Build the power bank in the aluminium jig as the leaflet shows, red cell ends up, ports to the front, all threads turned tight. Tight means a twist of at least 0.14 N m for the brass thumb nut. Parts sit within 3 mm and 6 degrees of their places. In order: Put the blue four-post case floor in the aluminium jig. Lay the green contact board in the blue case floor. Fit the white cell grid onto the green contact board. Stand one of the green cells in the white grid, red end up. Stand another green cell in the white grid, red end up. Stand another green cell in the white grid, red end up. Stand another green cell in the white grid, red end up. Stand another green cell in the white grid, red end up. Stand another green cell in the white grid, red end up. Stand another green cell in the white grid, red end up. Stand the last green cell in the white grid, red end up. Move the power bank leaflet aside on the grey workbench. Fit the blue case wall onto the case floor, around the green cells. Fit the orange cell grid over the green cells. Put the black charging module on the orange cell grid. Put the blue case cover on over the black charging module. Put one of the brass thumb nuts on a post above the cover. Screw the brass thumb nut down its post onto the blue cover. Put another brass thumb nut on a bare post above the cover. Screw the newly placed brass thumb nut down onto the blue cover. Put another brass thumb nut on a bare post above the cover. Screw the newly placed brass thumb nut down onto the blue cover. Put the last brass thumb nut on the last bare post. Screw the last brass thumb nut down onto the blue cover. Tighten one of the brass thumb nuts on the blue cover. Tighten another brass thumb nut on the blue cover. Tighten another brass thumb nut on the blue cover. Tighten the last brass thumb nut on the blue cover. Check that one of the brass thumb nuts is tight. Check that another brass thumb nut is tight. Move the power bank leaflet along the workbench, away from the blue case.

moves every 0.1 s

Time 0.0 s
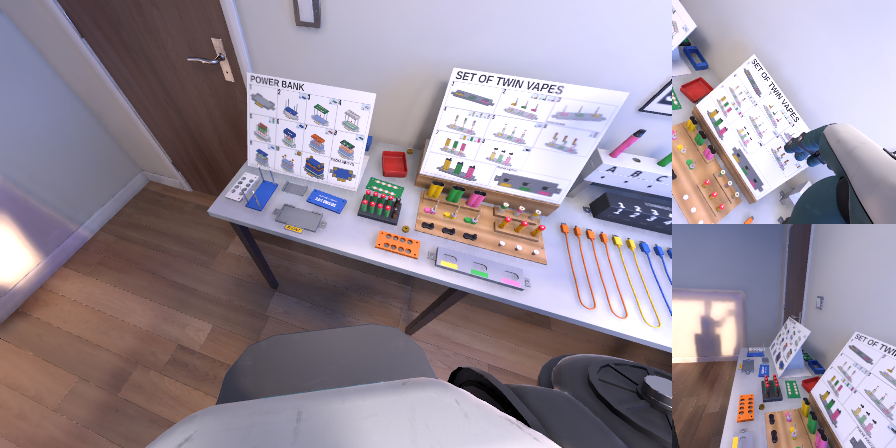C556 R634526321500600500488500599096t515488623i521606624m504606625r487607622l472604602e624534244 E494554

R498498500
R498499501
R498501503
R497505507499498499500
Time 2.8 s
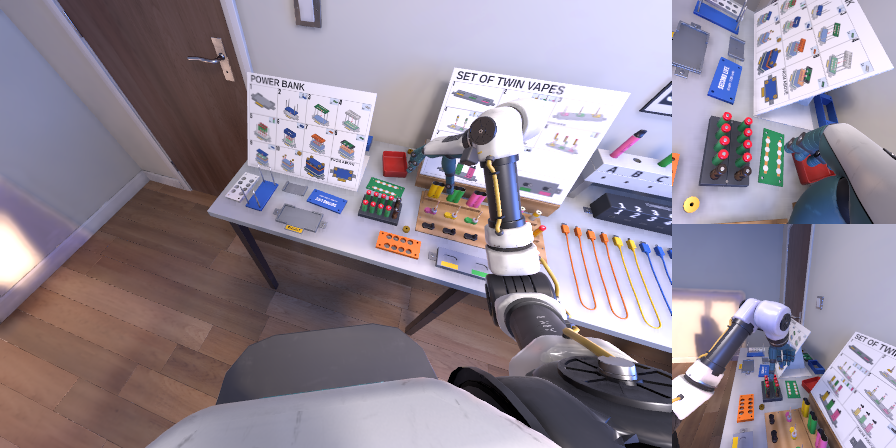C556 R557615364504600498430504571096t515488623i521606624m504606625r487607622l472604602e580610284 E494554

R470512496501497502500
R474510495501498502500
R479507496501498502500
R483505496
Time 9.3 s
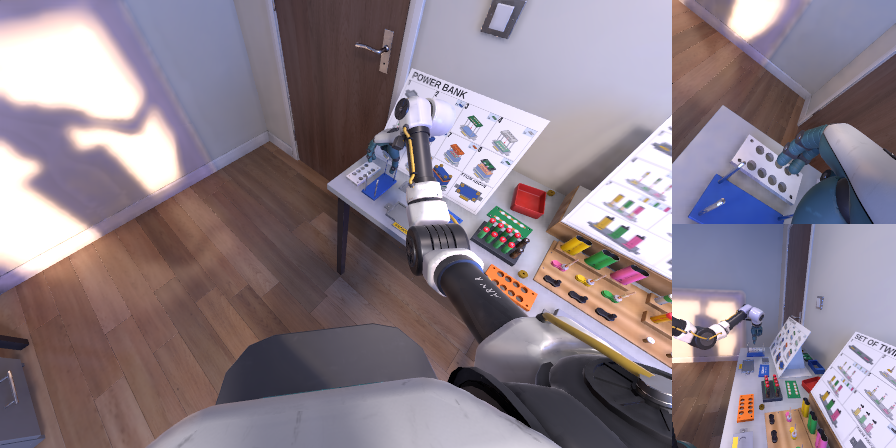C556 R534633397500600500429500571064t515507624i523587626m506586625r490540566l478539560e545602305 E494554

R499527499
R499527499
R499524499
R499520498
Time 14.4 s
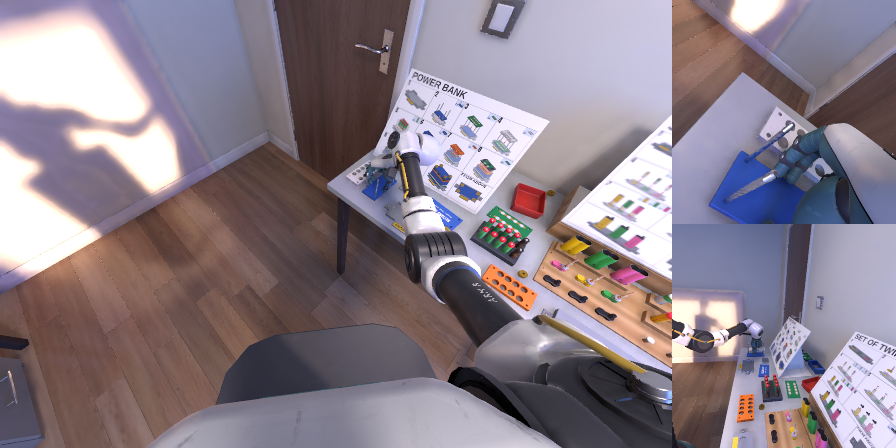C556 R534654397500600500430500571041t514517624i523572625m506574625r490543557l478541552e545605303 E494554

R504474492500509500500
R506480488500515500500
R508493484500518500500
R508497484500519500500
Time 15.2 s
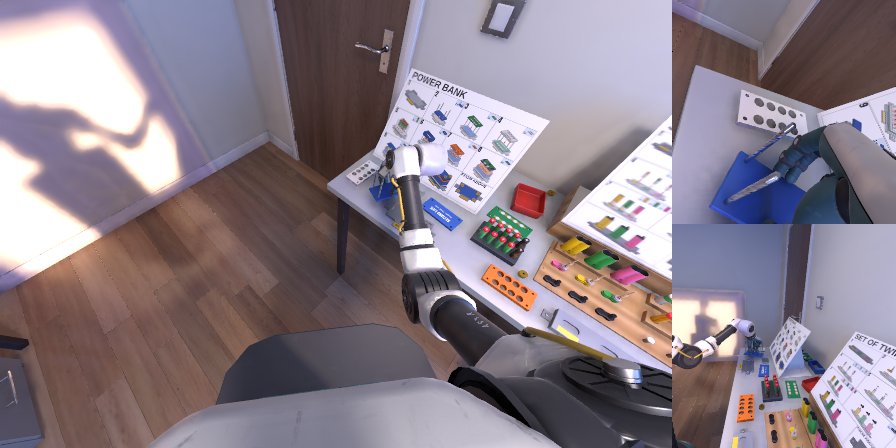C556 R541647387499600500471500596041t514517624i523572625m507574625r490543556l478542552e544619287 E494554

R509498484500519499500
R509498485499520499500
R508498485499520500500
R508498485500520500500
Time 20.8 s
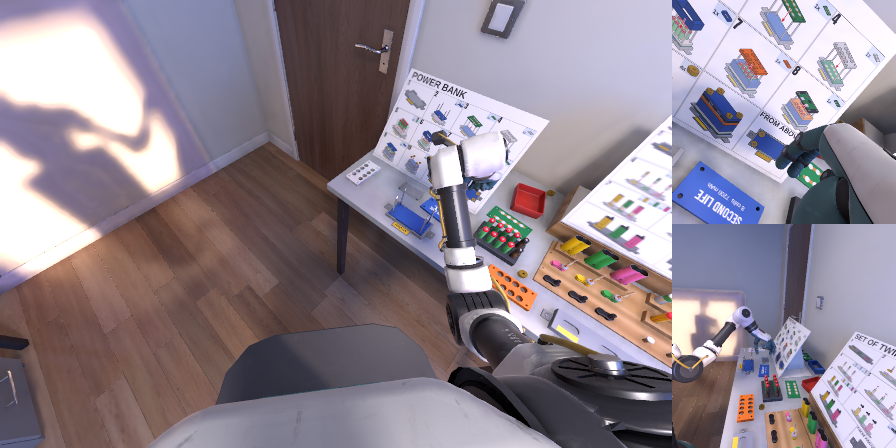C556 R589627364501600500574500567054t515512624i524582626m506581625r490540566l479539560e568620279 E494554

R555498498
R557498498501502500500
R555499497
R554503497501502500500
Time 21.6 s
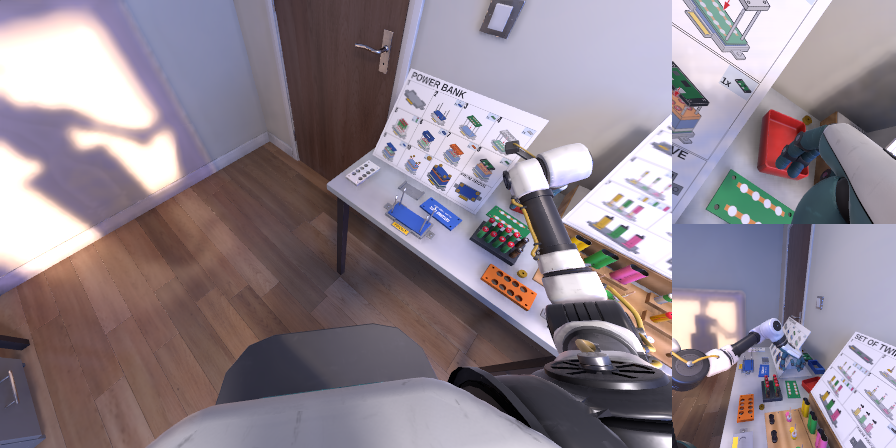C556 R631636364499600499576501565055t515512624i524582626m506581625r490540566l479539560e599604269 E494554

R511539499501501499500
R502526499
R498512499
hold
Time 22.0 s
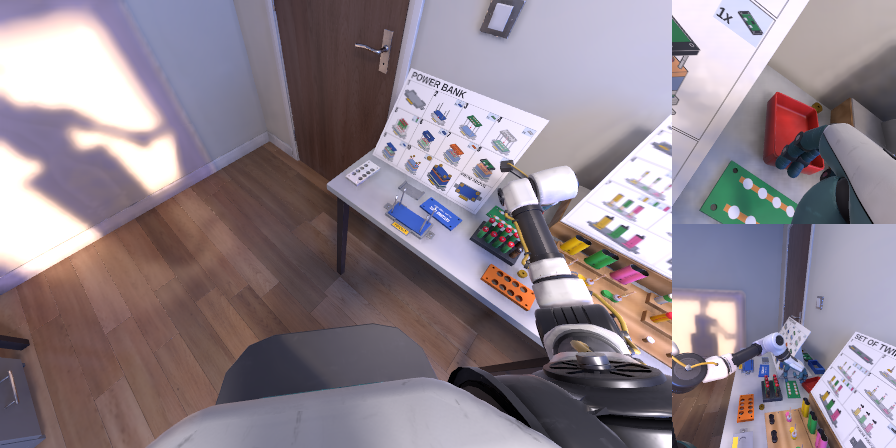C556 R634648363500600500577500564055t515512624i524582626m506581625r490540566l479539560e596607268 E494554

hold
hold
hold
R498507498t500504500i500499500m500498500
R497515497t500509499i500496499m500496499r500500498l500500498
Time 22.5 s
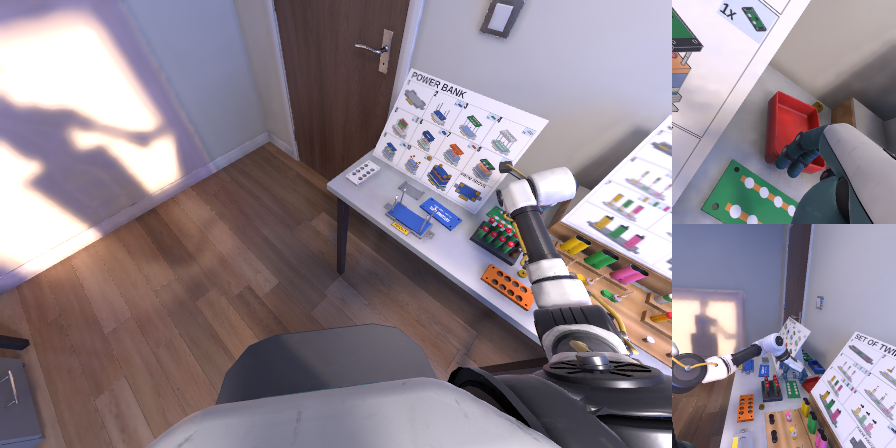C556 R634650363500600500577500564054t515513624i524582626m506581625r490540566l479539560e595608268 E494554

R497518497t500504500i500498500m500499500r500501500l500500499
R499513499500501500500t500498500r500500501l501500500
R499507499r500500501l500500501
hold
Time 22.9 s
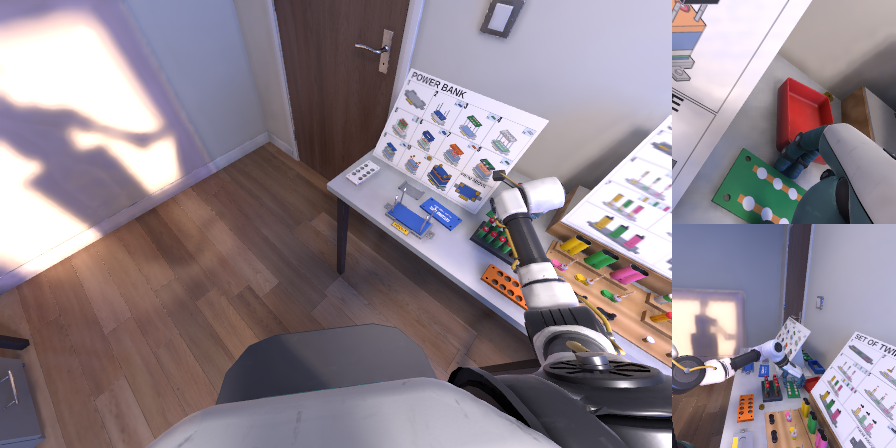C556 R634656363500600500577500563049t515516624i524580626m506580625r490540566l479539559e593610269 E494554

hold
Rt500505500i500495500m500495500
hold
Ri500499500m500495500
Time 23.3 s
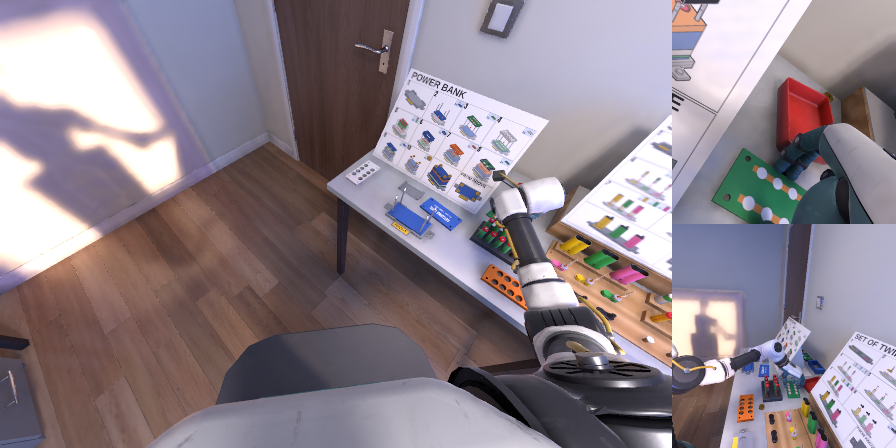C556 R634656363500600500577500563045t515517624i524577626m506577625r490540566l478539560e593610269 E494554

Rt500504500i500501500m500501500
R499500499t500504500
Rt500504500
hold
Rt501506499i500496499m500496499r500500499
Rt501513498i499492499m500492499r500500497l501501498
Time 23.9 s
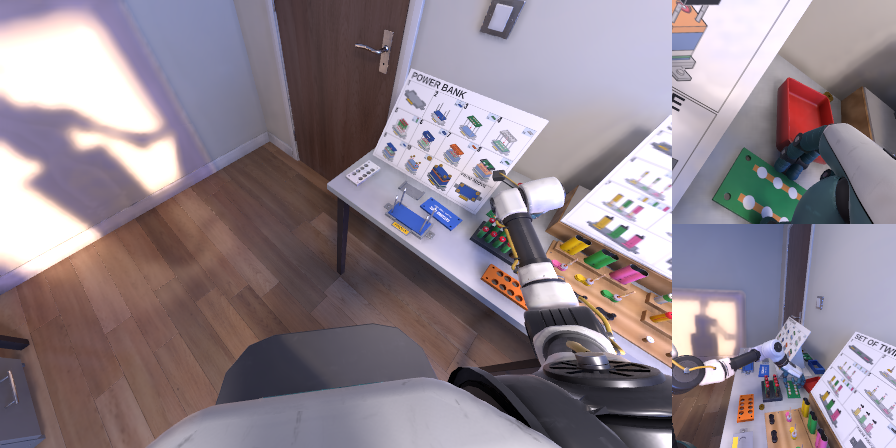C556 R634656363500600500577500563043t515519624i524577625m506578625r490540566l478539559e593610269 E494554

Rt502520495i499489498m500489497
Rr500500497l501501497
Rr500500497
Rt502520496r500500497l500500498
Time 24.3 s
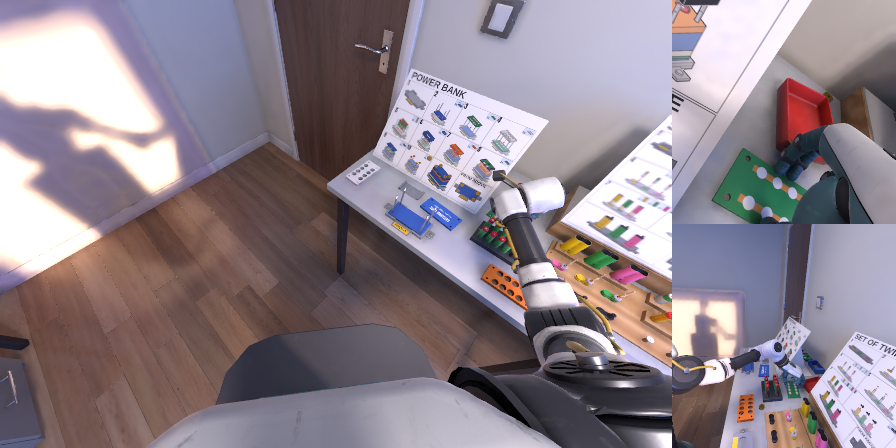C556 R634656363500600500577500563042t515519624i524575625m507577625r490540562l479540556e593610269 E494554

Rr500500497l500500498
hold
Rr500501497l500501498
R499492499
R499478499r500501498l500501498
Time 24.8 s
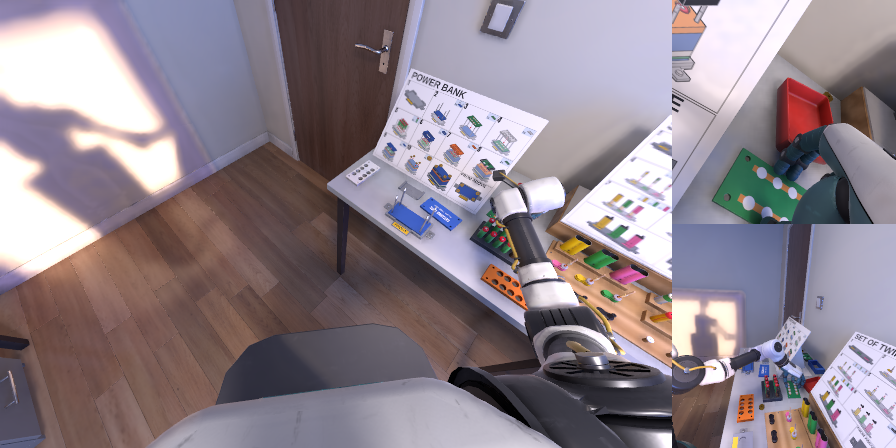C556 R634655363500600500578500563041t514520624i524575625m507577625r490541558l478541553e593610268 E494554

R500461500
R499450499m499490498r500501498l500501498
R494447499
R484451499500499500500
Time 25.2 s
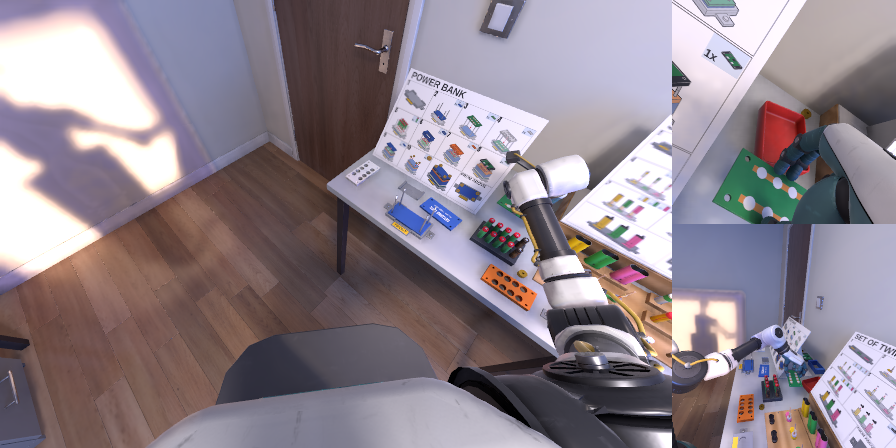C556 R634640363500600500578500563041t514520624i524575625m506577625r490542557l478542552e600604268 E494554

R471463499500498500500r499501499
R457481499500498500500
R448493499500498500500
R445498498500498500500
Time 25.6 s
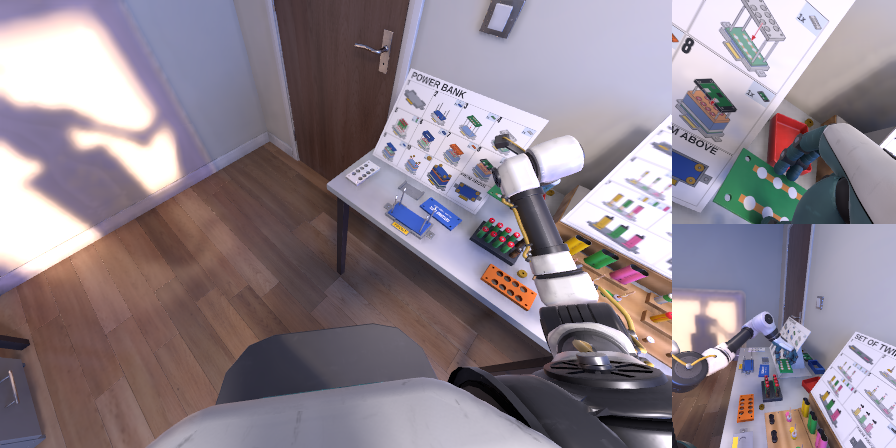C556 R617628362500600501576499565041t514520624i523575625m506577625r490542556l478542551e595607269 E494554

R446499498499497500500
R445499498
R445499499500498500500
R446499499500497500500
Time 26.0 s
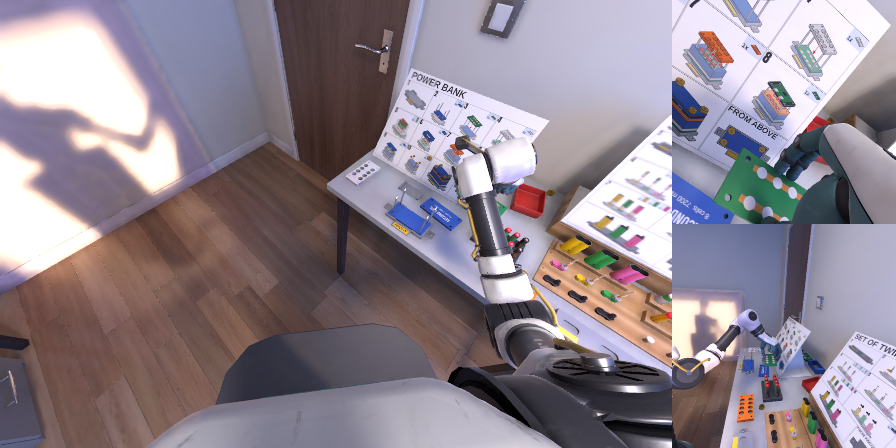C556 R598628362500600500574500567041t514520624i523575625m506577625r490543556l478542551e577618274 E494554

R446499498
R446498498500498500500
R446499498500497500500
R446498498
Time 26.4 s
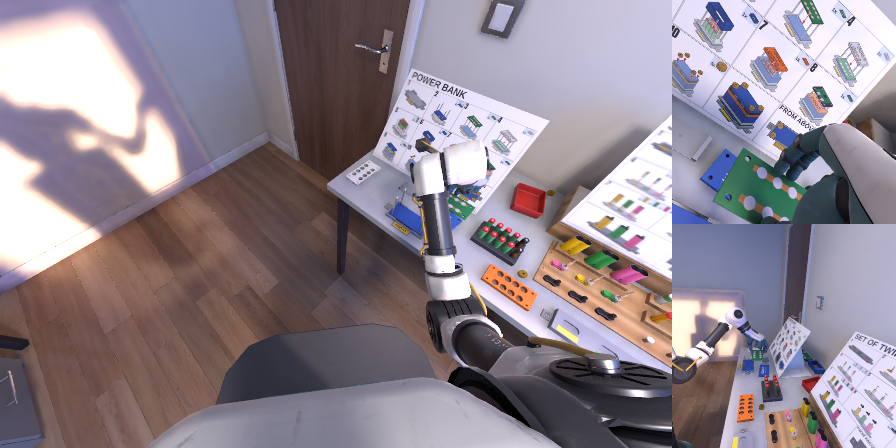C556 R576628361501600501572499570041t514520624i523575625m506577625r490543556l478542551e553624277 E494554

R453501498500498501500
R463504499500498501500
R479505499
R491502499
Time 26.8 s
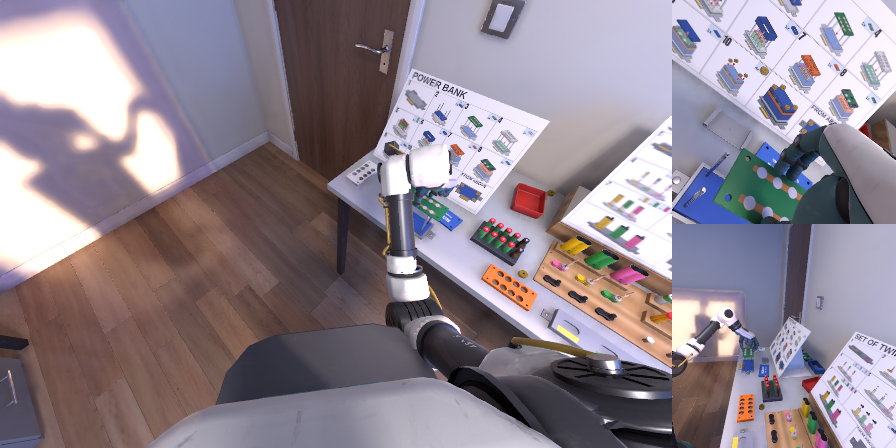C556 R559630361500600500569500572041t514520624i523575625m506577625r490543556l478542551e536625276 E494554

hold
R499499499
hold
hold
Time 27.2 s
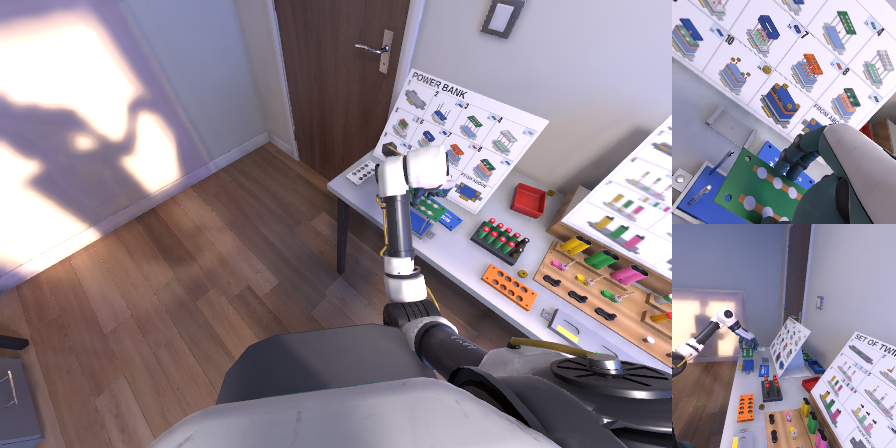C556 R558631361500600500569500572041t514520624i523575625m506577625r490543556l478542551e535625276 E494554

hold
R498498500
R497498502500500499500
R495498503
R495498503
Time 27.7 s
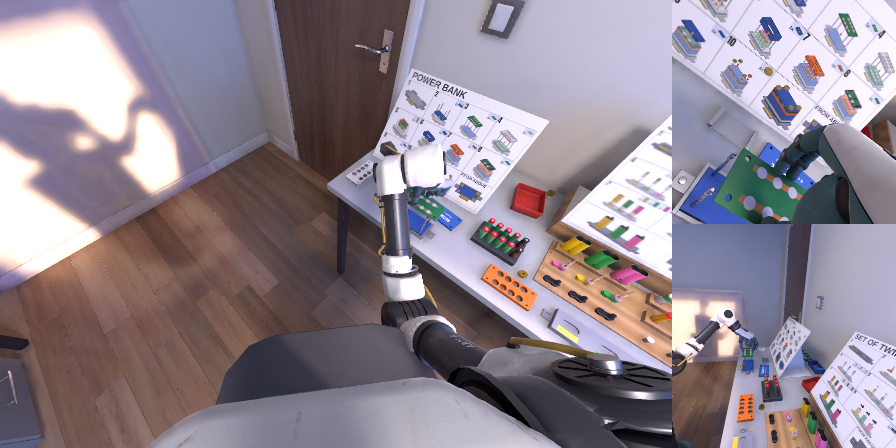C556 R557631362500600500569499572041t514520624i523575625m506577625r490543556l478542551e534625277 E494554

R495498503500501499500
R495498503
R495498503
R496498503
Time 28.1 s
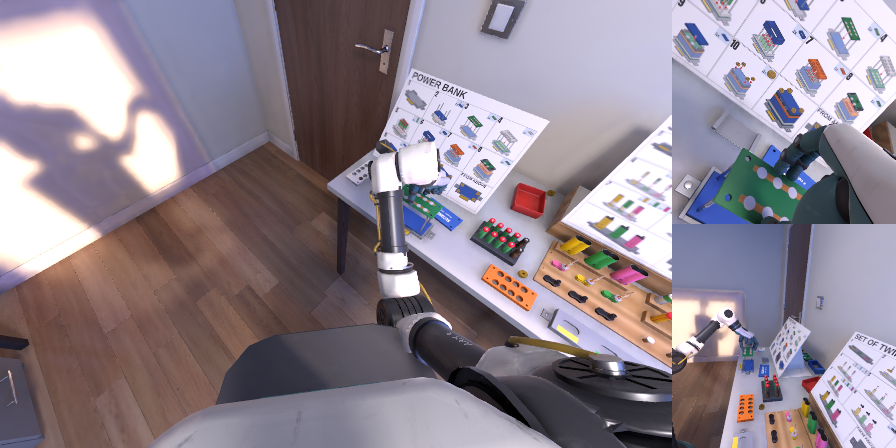C556 R555631364501600500570499571041t514520624i523575625m506577625r490543556l478542551e532624278 E494554

hold
R499499499
hold
R499500499
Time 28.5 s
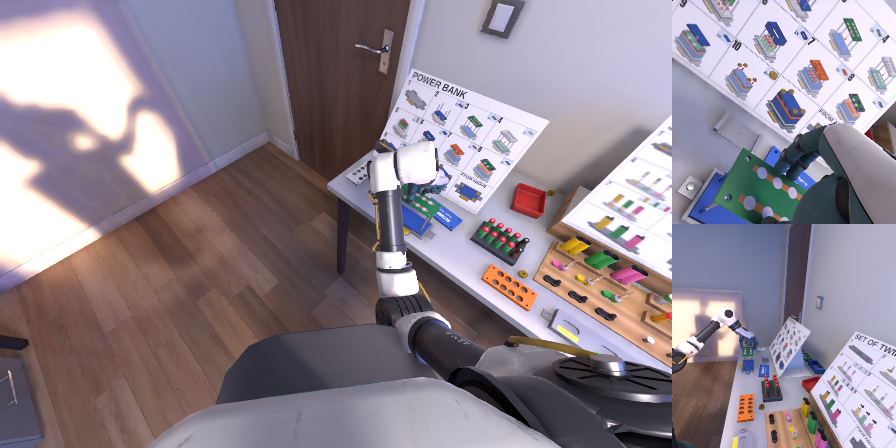C556 R555631364501600500570499571041t514520624i523575625m506577625r490543556l478542551e532623278 E494554

R499500499
R499501499
R499501499
R499501499
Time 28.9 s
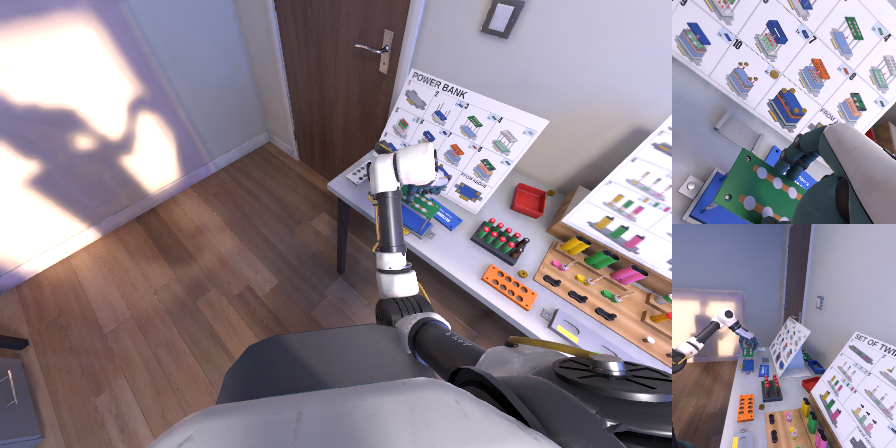C556 R555632364501600500570499571041t514520624i523575625m506577625r490543556l478542551e532624278 E494554

hold
hold
hold
R499499499
R499502499
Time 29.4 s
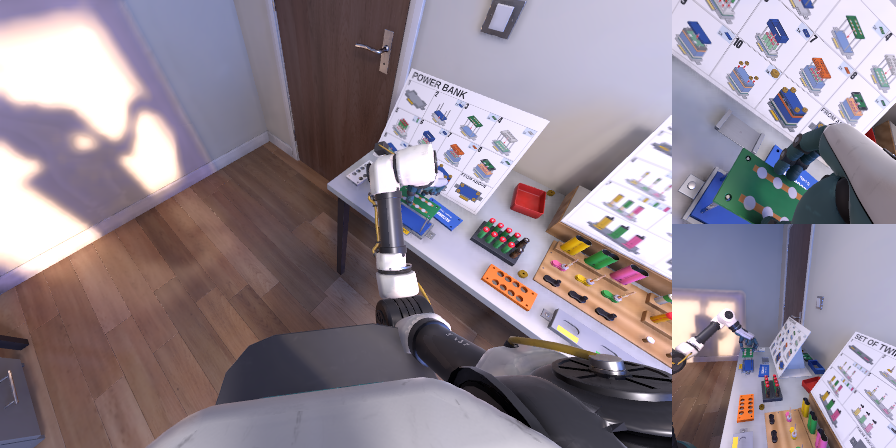C556 R555632364501600500570499571041t514520624i523575625m506577625r490543556l478542551e532624277 E494554

R499504499
hold
R499500498
R500499498
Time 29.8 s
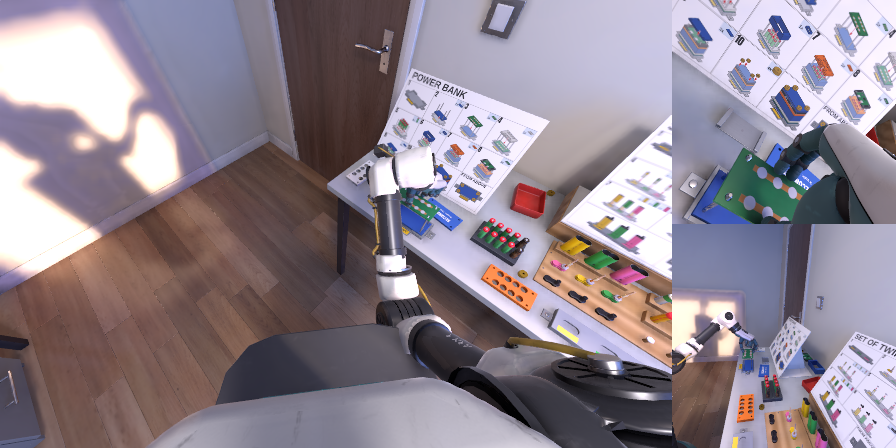C556 R555634364501600500570499571041t514520624i523575625m506577626r490543556l478542551e532624277 E494554

R500499499
R500499500
hold
R499499500
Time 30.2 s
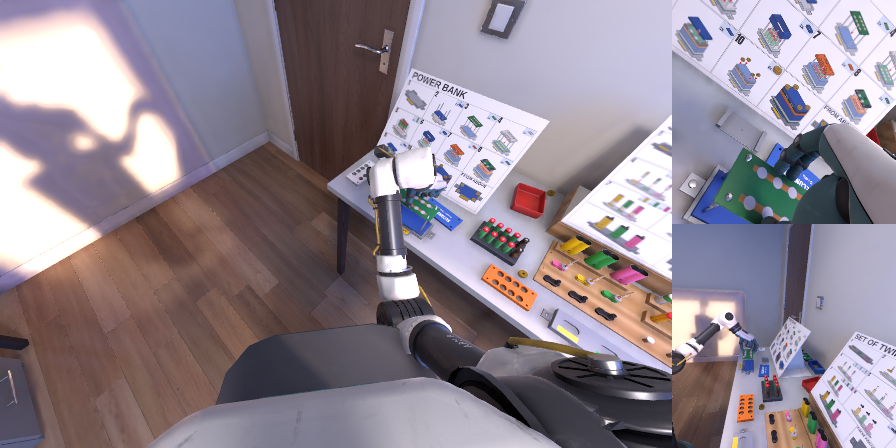C556 R555634364501600500570499571041t514520624i523575625m506577626r490543556l478542551e532624276 E494554

R498499499
hold
R499499498
hold
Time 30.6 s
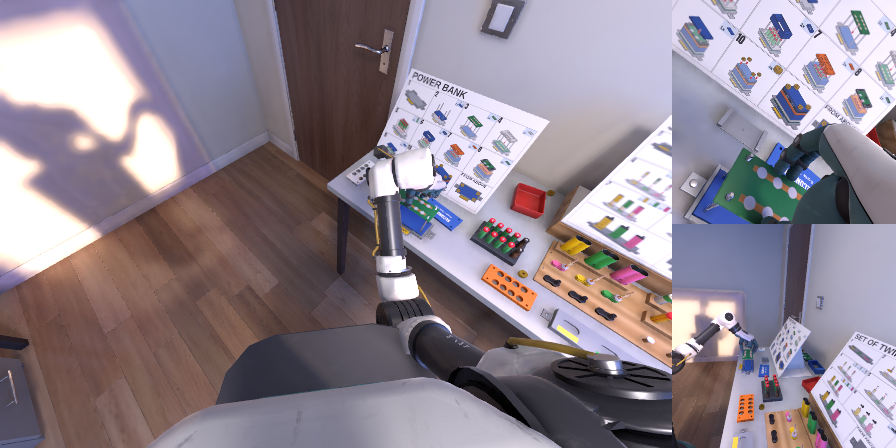C556 R555635364501600500570499571041t514520624i523575625m506577626r490543556l478542551e532624276 E494554

R500499499
hold
hold
R499501499
R499503499
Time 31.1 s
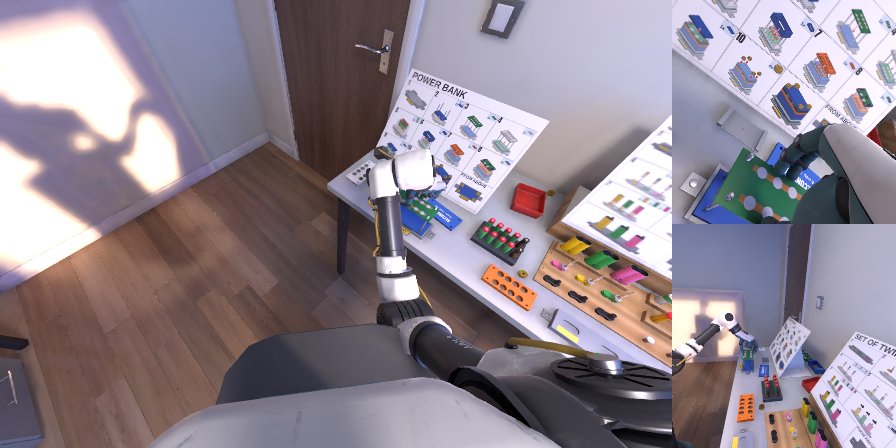C556 R555635364501600500570499571041t514520624i523575625m506577626r490543556l478542551e532625276 E494554

R499504499
R499504499
R499504499
R499504499
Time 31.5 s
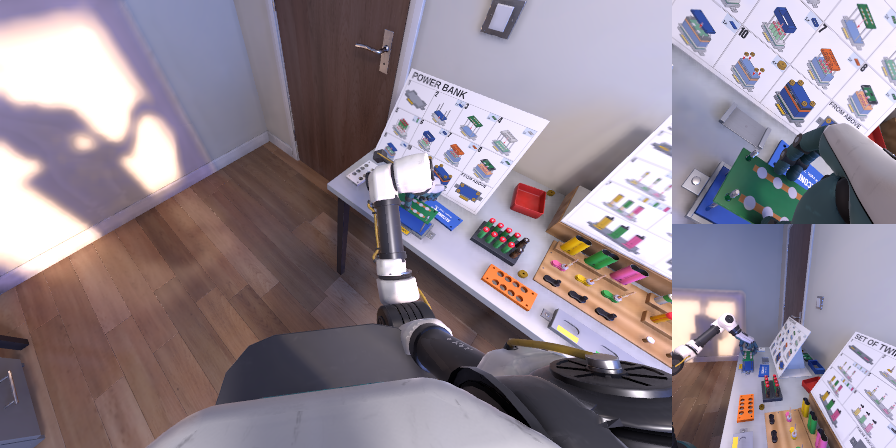C556 R555638364501600500570499571041t514520624i523575625m506577626r490543556l478542551e532625275 E494554

R499504499
R499504499
R500504499
R500504499
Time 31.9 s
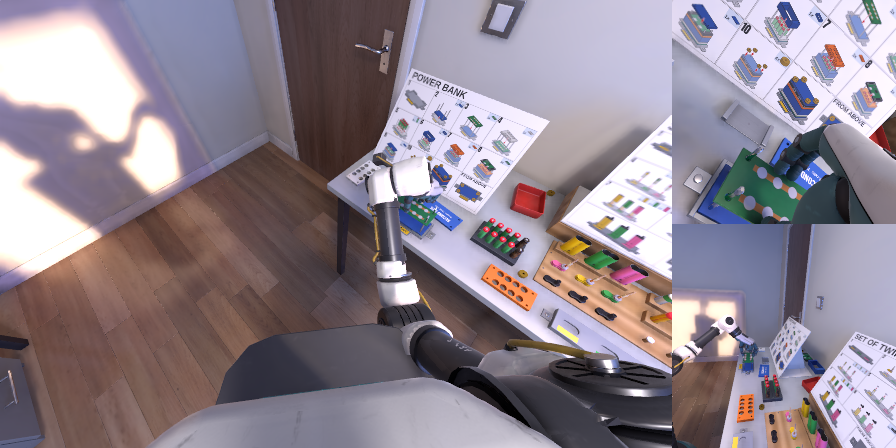C556 R555641364501600500570499571041t514520624i523575625m506577626r490543556l478542551e532626274 E494554

R499504499
R499504499
R499504499
R499504499
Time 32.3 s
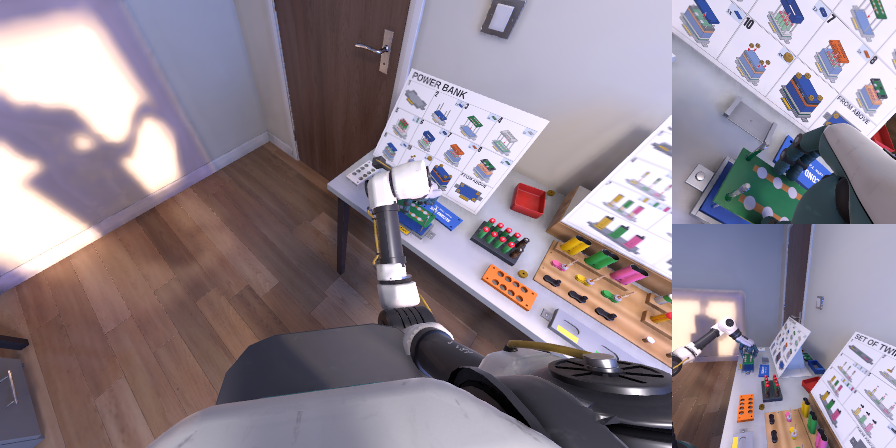C556 R555643364501600500570499571041t514520624i523575625m506577626r490543556l478542551e533626273 E494554

R499504499
R499504498
R499504498
R499504499
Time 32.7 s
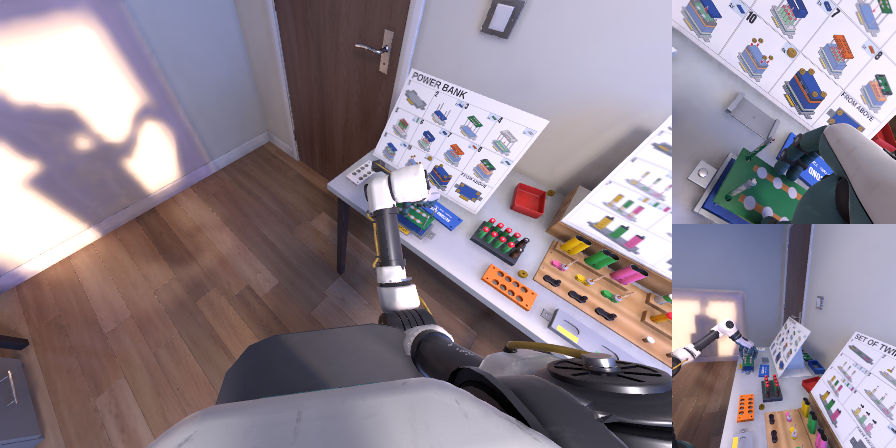C556 R555645364501600500570499571041t514520624i523575625m506577626r490543556l478542551e533626272 E494554

R499504499
R500504499
R500504499
R499504499
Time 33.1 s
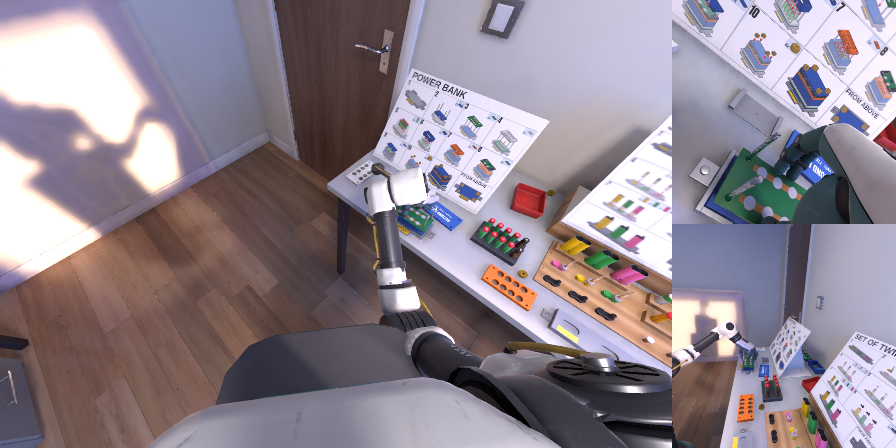C556 R555648364501600500570499571041t514520624i523575625m506577626r490543556l478542551e533627271 E494554

R499504499
R499504499
R499504499
R499504499
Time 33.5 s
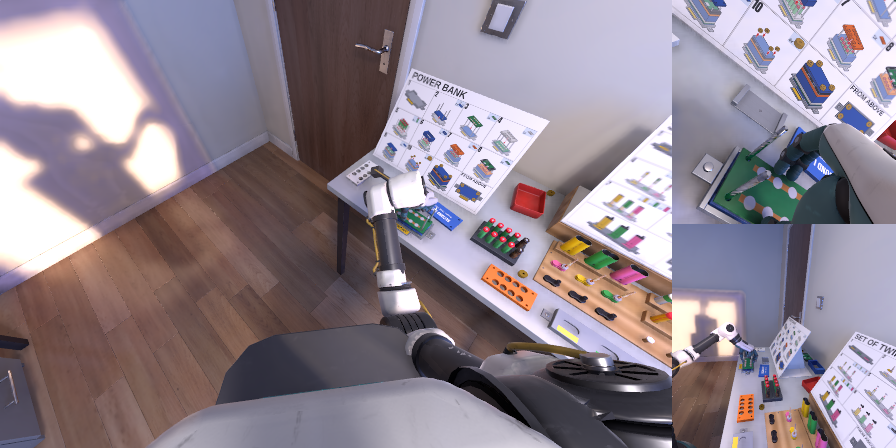C556 R555650364501600500570499571041t514520624i523575625m506577626r490543556l478542551e533627270 E494554

R499504499
R500503499
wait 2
R499498499r500501500
Rt502515497i500495499m500493498r500500501l501499501
Rt501503499i500502500m500500499r500499503l500500503
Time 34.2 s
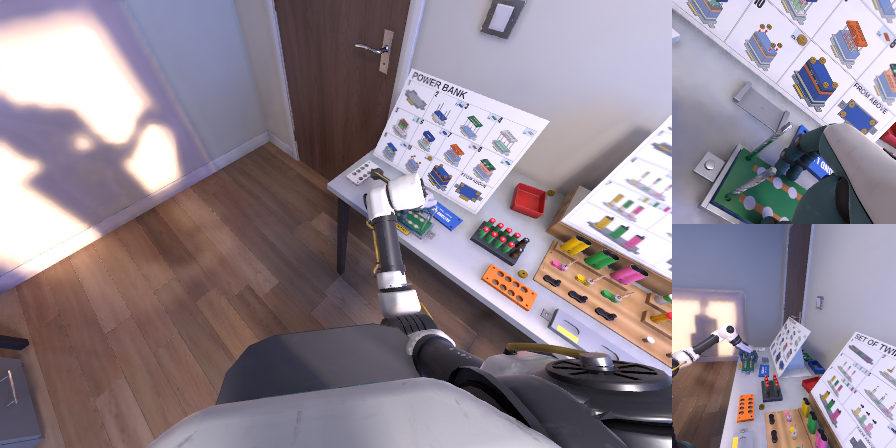C556 R555652364501600500570499571041t514520624i523575625m506577625r490543556l478542551e534627270 E494554

Rt501491500i500509501m500506500r500498508l501498507
Rt501488500i500510500m500508500r500499505l500499504
Rt500487500i500508500
Rt500494500r500500502l500500502
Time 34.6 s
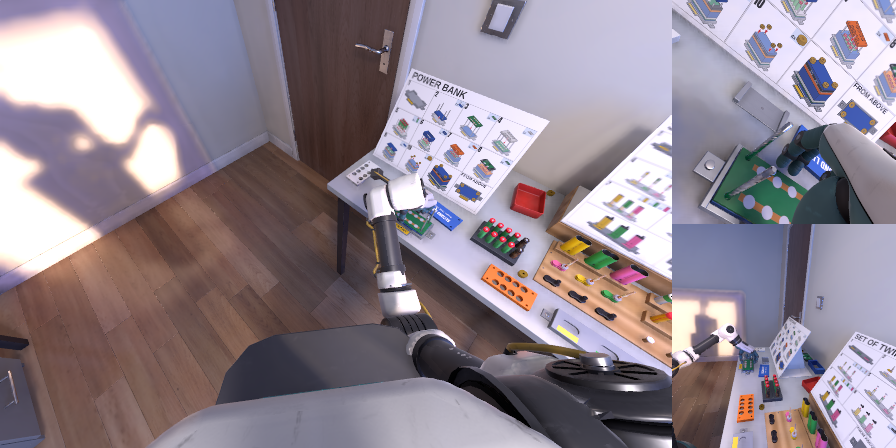C556 R555652364501600500570499571060t515510624i524584625m506585625r490541562l478540556e534627270 E494554

Rm500501500
R499498499t500499500i500501500m500501500
R499487499t500499500i500502500r500500502
R499472500m500501500l501499501
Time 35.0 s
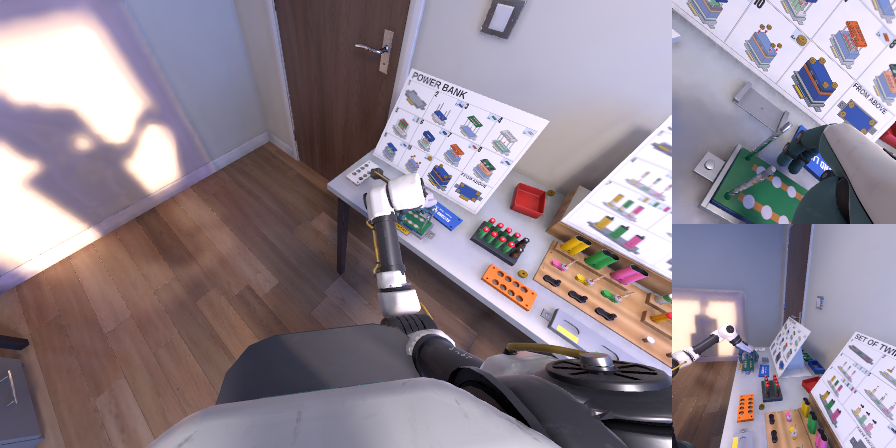C556 R555651364501600500570499571063t515508624i524586625m507586625r490541564l478540559e533627270 E494554

R498458502500497500500i500501500
R498449504500493500500r500499501
R498452507500488500500
R497462511500484500500
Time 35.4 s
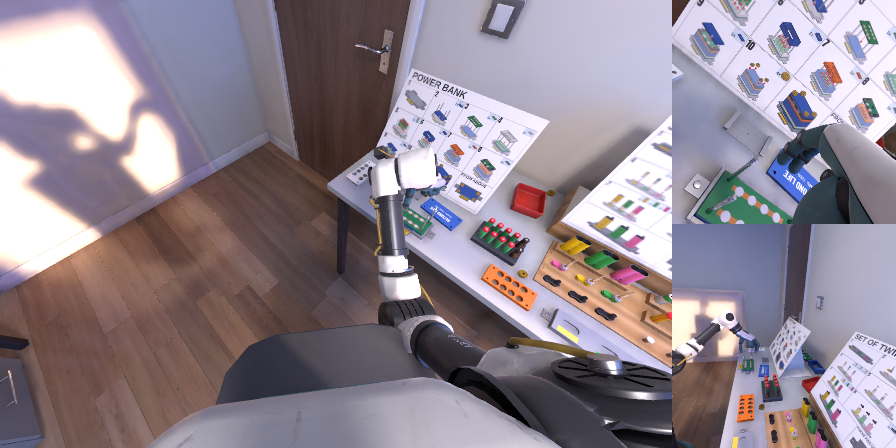C556 R555635366501600500565499576065t515507624i524587625m507586625r490540566l479539559e533624278 E494554

R496477512499481500500
R496487513500481500500
R497494512500481500500
R497498512500481500500
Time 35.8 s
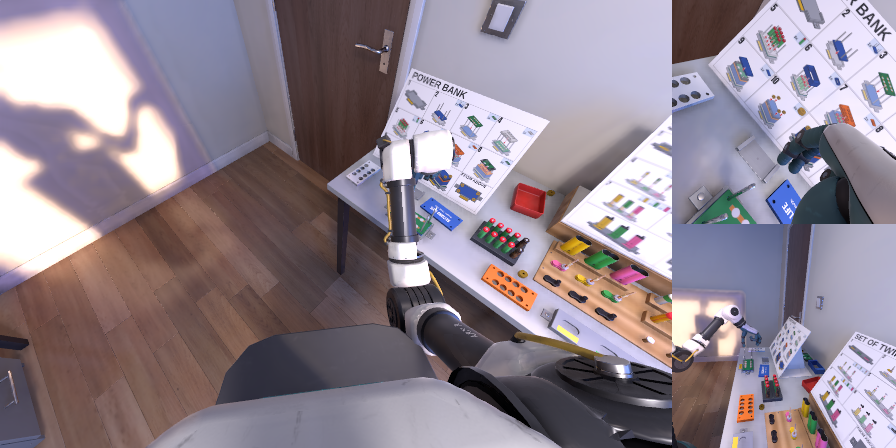C556 R553627372501600500540500592065t515507624i524587625m507586625r490540566l479539559e538622283 E494554

R496498513500480500500
R496498513500481500500
R496498512500481501500
R497499512501481501500
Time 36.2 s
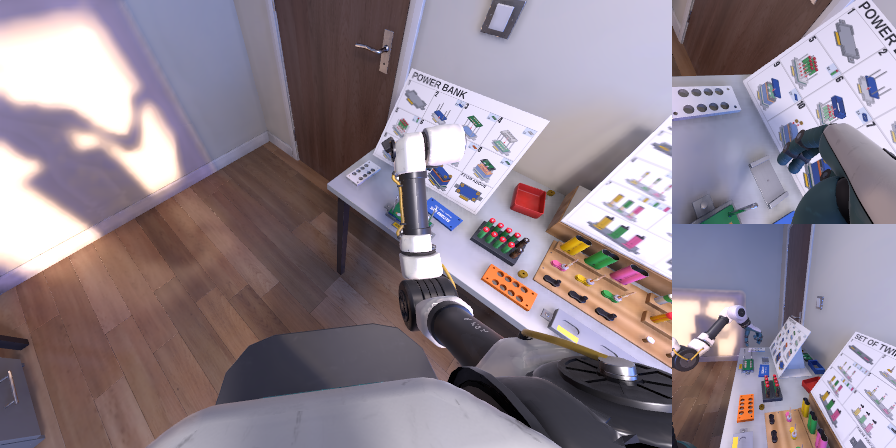C556 R552627377501600500513500599065t515507624i524587625m507586625r490540566l479539559e544620286 E494554

R496498512501481500500
R496498512500481500500
R496498512500481500500
R497498513500481501500
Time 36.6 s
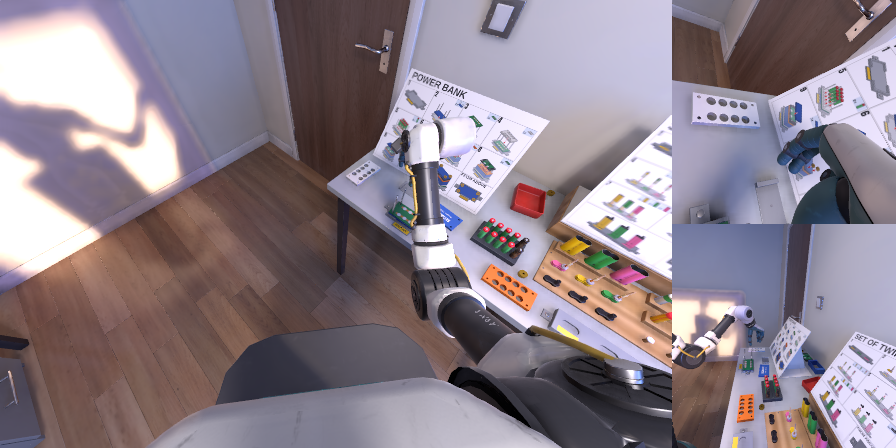C556 R551627383501600500485500599065t515507624i524587625m507587625r490540566l479539559e549617290 E494554

R497498512500481501500
R496497512500481500500
R496498512501481500500
R496498513501481500500
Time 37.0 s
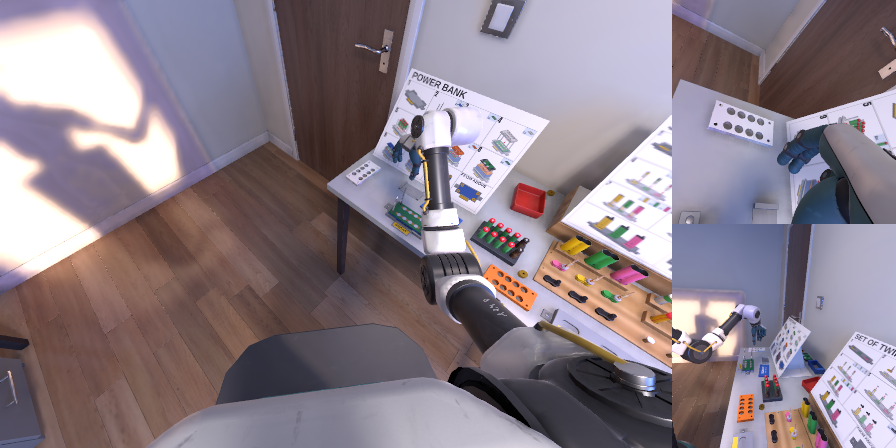C556 R549627388501600500459500591065t515507624i524587625m507587625r490540566l479539559e553611296 E494554

R497498513500481501500
R496497513500481501500
R497498510500483500500
R497498508500487500500
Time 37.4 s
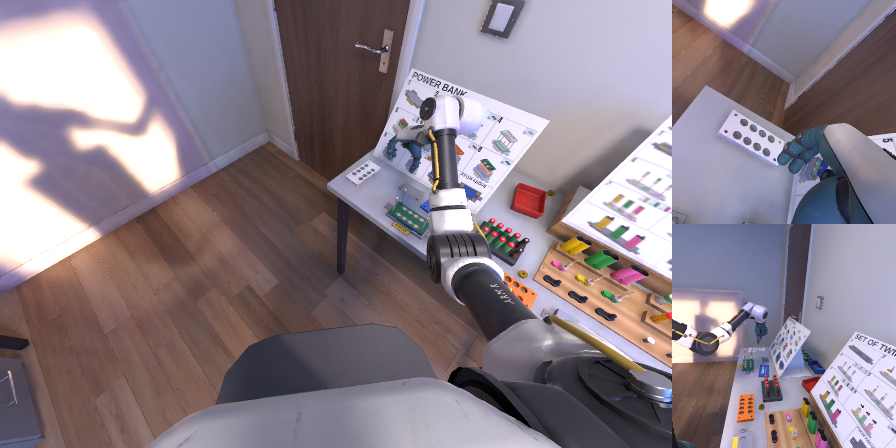C556 R548627394500600500436500577065t515507624i524587625m507586625r490540566l479539559e555604302 E494554

R498498504500492500500
R499498501
hold
R499497499501500500500
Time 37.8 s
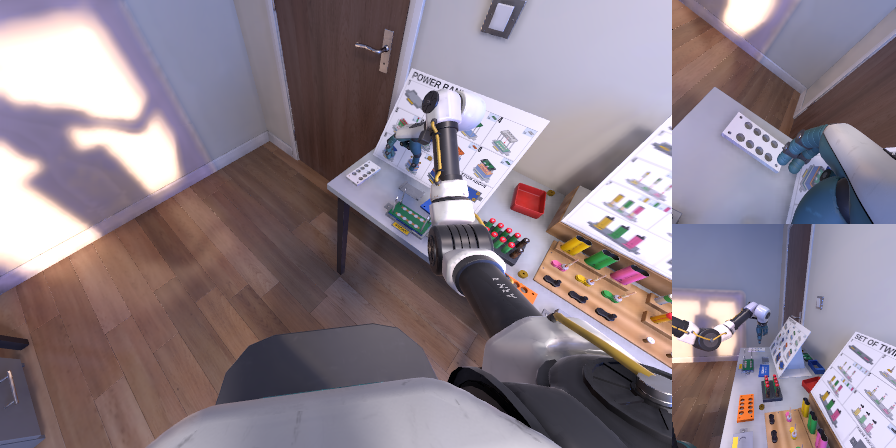C556 R548627395500600499431500572065t515507624i524587625m507586625r490540566l479539559e555601305 E494554

hold
hold
B501502500
B507509500
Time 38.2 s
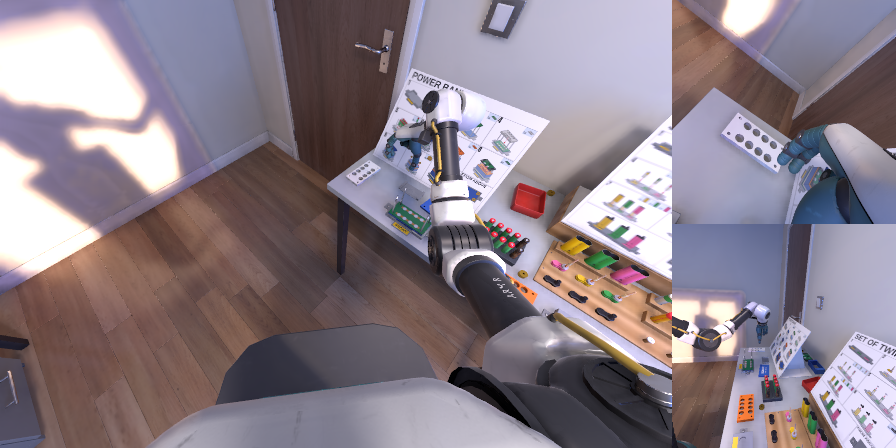C556 R548626395500600500431500572065t515507624i524587625m507586625r490540566l479539559e555601305 E494554

B517520499
B527532499
B534540498
B536542498
